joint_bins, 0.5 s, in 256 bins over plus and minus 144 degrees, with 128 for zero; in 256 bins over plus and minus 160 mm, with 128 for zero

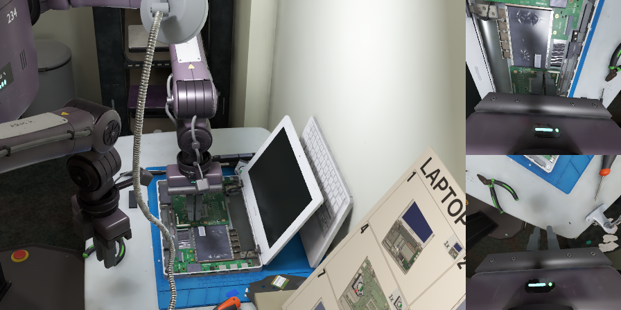R joints 107 48 -118 126 -71 0 111, 368 -182 120, 0 0 -100, 82 -58 0, 13. L joints 89 18 -111 88 -68 0 91, 469 51 44, 0 0 -100, -94 -35 0, 4. Torso joints 559. Base. Camera 718 -893 916, -14 79 -59, 98 21 4

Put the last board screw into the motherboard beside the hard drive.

128 128 128 128 128 128 128 31 127 127 127 127 129 127 127 10 128 128 128 128
